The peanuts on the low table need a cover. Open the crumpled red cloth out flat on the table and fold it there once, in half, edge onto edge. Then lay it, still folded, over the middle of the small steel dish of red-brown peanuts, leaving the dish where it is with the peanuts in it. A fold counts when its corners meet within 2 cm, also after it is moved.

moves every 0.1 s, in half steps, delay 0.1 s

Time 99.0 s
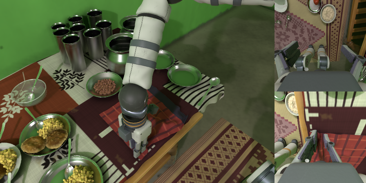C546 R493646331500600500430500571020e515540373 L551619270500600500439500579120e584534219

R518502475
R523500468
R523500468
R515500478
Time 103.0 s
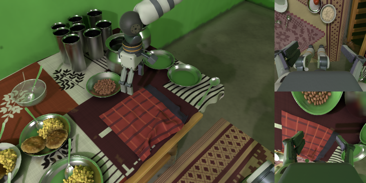C546 R489631388501600501549499587107e548542407 L551619271500600500439500579120e584534219

R446558441499546501500
R461564460500532503500e402476411
R480566481500516503500e434500428
R492564491e460518447
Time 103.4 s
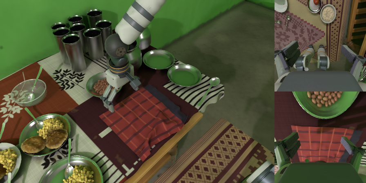C546 R481641378501600501570499572119e527536392 L551619270500600500439500579120e584534218

R499552499
R499536501499500501500
R495518507
R490506509
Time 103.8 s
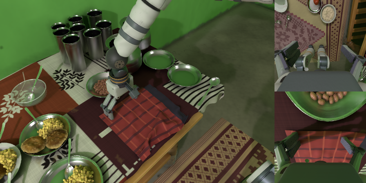C546 R479651377500600500572499570120e520540383 L551619270500600500439500579120e584534218

R487504515
R485504516
hold
R495504507
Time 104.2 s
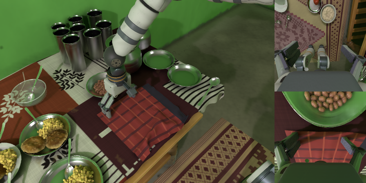C546 R477651379500600500572500570120e520541382 L551619270500600500439500579120e584534218

hold
hold
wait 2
R500484503501500499490
R500466503501500499490
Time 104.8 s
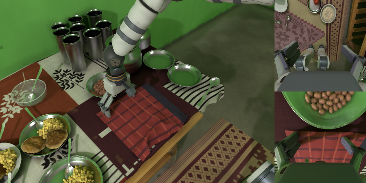C546 R477651379500600500572500570120e520542382 L551619270500600500439500579120e584534218

R501454501500500500490
R504452502
R508454506500500500460
R515456513499496499460
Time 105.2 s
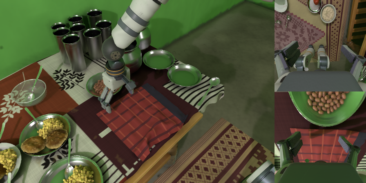C546 R477645380500600501572500570109e523537387 L551619270500600500439500579120e584534218

R530460530500480497460
R548462546500460497460
R564462563500444500475
R578464578500438500500
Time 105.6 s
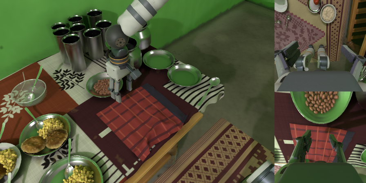C546 R481636385500600500563500578048e534539398 L551619270500600500439500579120e584534218

R583464587501436499500
R581466588501438499500
R572470578500446497500
R557478562500456497500
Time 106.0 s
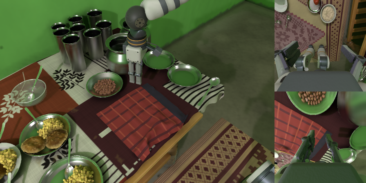C546 R496629399499600500528500596034e558545411 L551619270500600500439500579120e584534218

R535486535501474499500
R515494516501488499500
hold
hold
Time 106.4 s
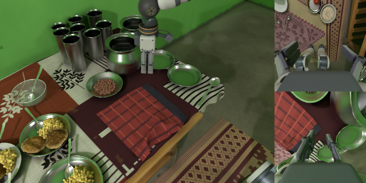C546 R503626407499600500508500600034e567544413 L551619270500600500439500579120e584534218

hold
R501518499
R501540499503500500500
R501566499e479520492
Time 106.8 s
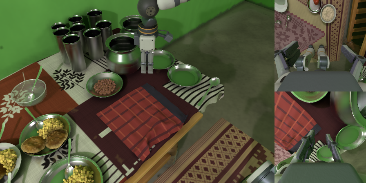C546 R503627408500600500508500600034e566544413 L551619270500600500439500579120e584534218

R500580500503500500500e474524489
R500578500e469526487
R500566500e474516489
R500546500501500501500e483516491
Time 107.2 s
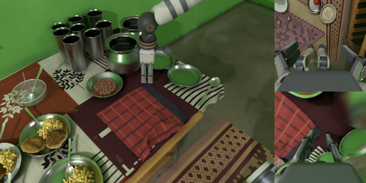C546 R504641408501600502508498600034e561548411 L551619270500600500439500579120e584534218

R500532500e489512494
R500516500
hold
R501508501500500500466
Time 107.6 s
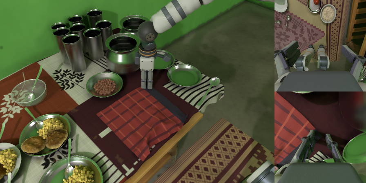C546 R503647407500600502508498600034e558550410 L551619270500600500439500579120e584534218

hold
hold
hold
R501508504
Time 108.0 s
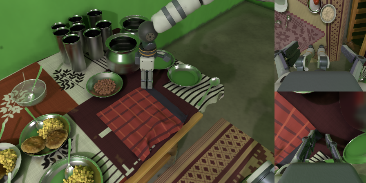C546 R503647407500600501507499600024e558550410 L551619270500600500439500579120e584534218

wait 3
R503504503
R501504501
hold
hold
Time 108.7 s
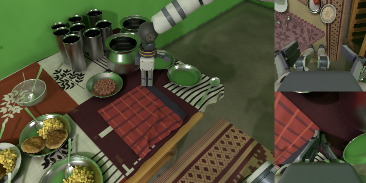C546 R503647407500600502507498600002e558550410 L551619270500600500439500579120e584534218

R496482496500508500500
R489458488500516500500
R480428475499524499500
R472414466497530500500e498482504
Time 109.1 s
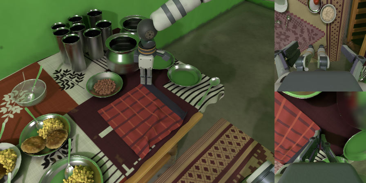C546 R502642406500600502514498599002e559549410 L551619270500600500439500579120e584534218

R464418457497540500500e492488500
R458434454499552499500e478492493
R448450447499562499500
R444460443500566500500
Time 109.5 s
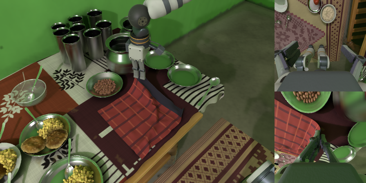C546 R495628398501600501540499591002e558546410 L551619270500600500439500579120e584534218

R440470441500568500500
R439482442500568500500
R434498444499568501500
R433512448500568503500
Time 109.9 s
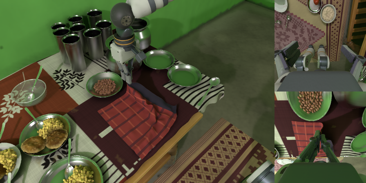C546 R484623387501600501576498565002e546543406 L551619270500600500439500579120e584534218

R431526452500568503500
R433538453500568503500
R438546459500562503500
R443550465500556503500
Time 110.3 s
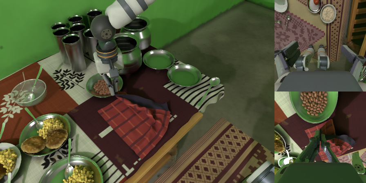C546 R471629378501600501596499527002e528536393 L551619270500600500439500579120e584534218

R452556474501544504500
R461562479501532507500
R469564485501522507500
R478556491500518506518
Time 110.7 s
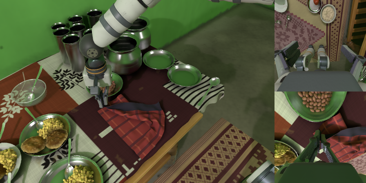C546 R463639373499600501600501500002e516538377 L551619270500600500439500579120e584534218

R487536495
R496516498500504503500
hold
hold
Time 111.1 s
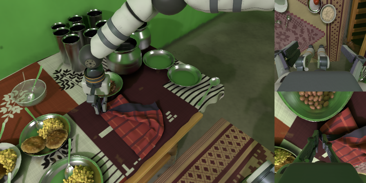C546 R460645371498600501600502494019e514545371 L551619270500600500439500579120e584534218

hold
hold
R496502501
R490504501501500501500
R480504502502500509500
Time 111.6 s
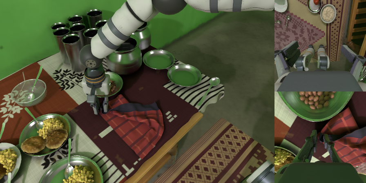C546 R460645372497600501600503494020e514545371 L551619270500600500439500579120e584534218

R474500502502500514500
R469498502504500516500
R469498502504500513500
R477500502
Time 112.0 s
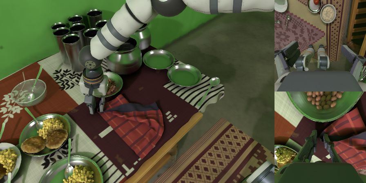C546 R456645372490600503599510494020e514546370 L551619270500600500439500579120e584534218

R489500502
hold
hold
hold
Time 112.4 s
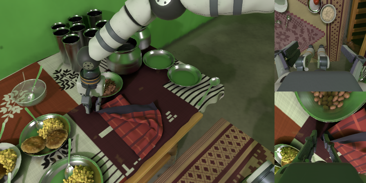C546 R453646372487599504599513494020e513547368 L551619270500600500439500579120e584534218

hold
R500476500499500501505
R501452501500500500512
R515424502500494500500e516430556
R537418504500484497500e534430578
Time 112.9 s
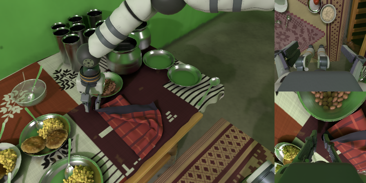C546 R453642372487599504599513494020e514543371 L551619270500600500439500579120e584534218

R569430507500462494500e559446606
R596454507502442490500e583490617
R615474503503430489500e604536616
R616478505502430490500e610560602
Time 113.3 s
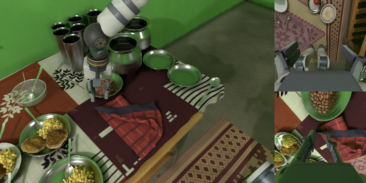C546 R464629373489599502598511515032e524533388 L551619270500600500439500579120e584534218

R616476508502430490500
R617476512503432489500
R617478512505432490500
R614480512505432490500
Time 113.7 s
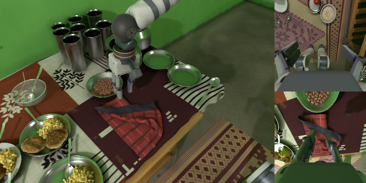C546 R485624374493600499582506557032e545544405 L551619270500600500439500579120e584534218

R597482511503442492500
R576486509502454490500
R545492505502474493500
R521498502
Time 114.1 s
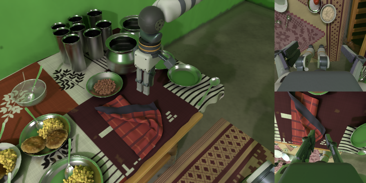C546 R502621375497600499558502581032e561547411 L551619270500600500439500579120e584534218

hold
R501500501500500497500
hold
hold
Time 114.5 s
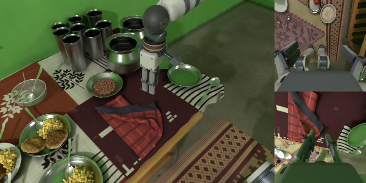C546 R506620376499600500551501586032e562546412 L551619270500600500439500579120e584534218

R503524503500504500500
R504550504500510500496e493510495
R507580507500516497500e485516492
R505594506501518499500
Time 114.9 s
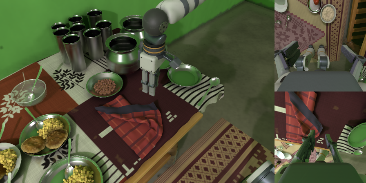C546 R507624376500600500553500585032e561547411 L551619270500600500439500579120e584534218

R505596506500514500500
R503586503
R501562501
R500540500e483510491
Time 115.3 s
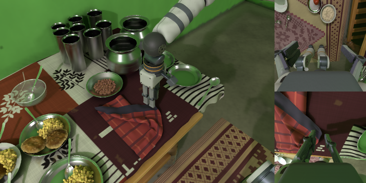C546 R508641377501600500561499579028e555549409 L551619270500600500439500579120e584534218

R500518500
hold
hold
R500500500500500500472
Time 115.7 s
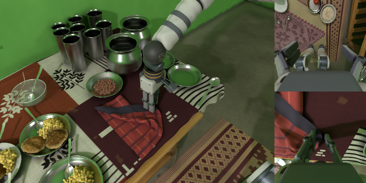C546 R508647377500600500561500579028e553550408 L551619270500600500439500579120e584534218

hold
R500502500
hold
hold
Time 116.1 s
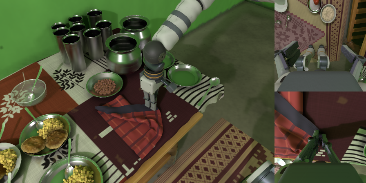C546 R508647377500600500561500579008e553550408 L551619270500600500439500579120e584534218

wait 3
R501500499
hold
R500500500
hold
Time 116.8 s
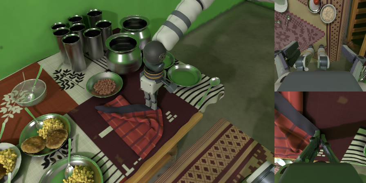C546 R508647377500600500561500579002e553550408 L551619270500600500439500579120e584534218

hold
hold
R496480493500496500500
R492454486500494500500
R488426470500490500500
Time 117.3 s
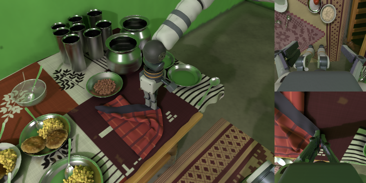C546 R507645376500600500560500580002e553550408 L551619270500600500439500579120e584534218

R485412457500486500500e500486503
R480414437500476500500e478486493
R476424418500466500500e450480481
R474446401501458499500e423474467
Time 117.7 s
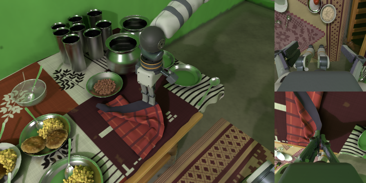C546 R504629368499600500550500586002e553547409 L551619270500600500439500579120e584534218

R473468391499456499500
R478500390499458499500
R483526393499458499500
R488548405497462500500e395446398
